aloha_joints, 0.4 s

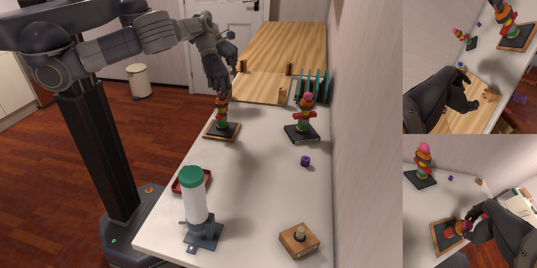R joints -22 103 -108 67 82 -105 132, 450 105 173, 0 0 -100, 67 -74 0, 23, tips 14 27 124, 25 65 126, 6 65 125, -10 43 56, -22 42 51. L joints 97 67 -77 120 70 -73 -13, 402 361 153, 9 19 -98, -90 43 0, 30, tips 15 -16 125, 15 -78 126, 6 -43 74, -10 -40 66, -22 -39 59. Torso joints 596. Base. Camera 718 -700 609, -33 74 -59, 93 36 -8
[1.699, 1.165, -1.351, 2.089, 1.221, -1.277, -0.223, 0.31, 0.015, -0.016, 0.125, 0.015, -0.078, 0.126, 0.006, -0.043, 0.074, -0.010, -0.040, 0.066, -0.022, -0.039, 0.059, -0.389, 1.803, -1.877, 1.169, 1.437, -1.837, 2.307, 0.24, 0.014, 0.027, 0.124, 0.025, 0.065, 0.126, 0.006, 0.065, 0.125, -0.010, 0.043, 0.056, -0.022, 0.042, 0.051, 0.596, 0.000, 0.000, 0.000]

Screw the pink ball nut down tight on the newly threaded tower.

[1.699, 1.164, -1.352, 2.091, 1.219, -1.277, -0.221, 0.31, 0.015, -0.015, 0.124, 0.015, -0.078, 0.126, 0.006, -0.043, 0.074, -0.010, -0.040, 0.066, -0.021, -0.039, 0.059, -0.250, 1.868, -1.879, 1.430, 1.328, -1.601, 2.034, 0.36, 0.015, 0.021, 0.125, 0.025, 0.073, 0.126, 0.005, 0.072, 0.125, -0.010, 0.042, 0.057, -0.022, 0.041, 0.052, 0.597, 0.000, 0.000, 0.000]
